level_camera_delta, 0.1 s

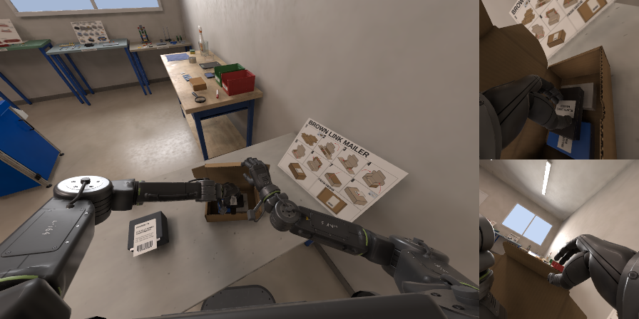R 18 441 355, -46 56 69, -12 -81 57, 26, tips 12 20 104, 18 59 105, 3 59 105, -11 59 102, -23 61 92. L -31 639 349, 3 100 3, -72 4 -69, 32, tips 13 -17 105, 17 -62 105, 4 -62 105, -11 -62 102, -23 -64 92. Base. Camera 701, 0 74 68, 100 0 0

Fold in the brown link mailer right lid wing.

R500500501500500500501t500500500i500500500m500500500r500500500l500500500 L498511500501500499505t500505500i500500500m500500500r500500500l500500500 B500500500
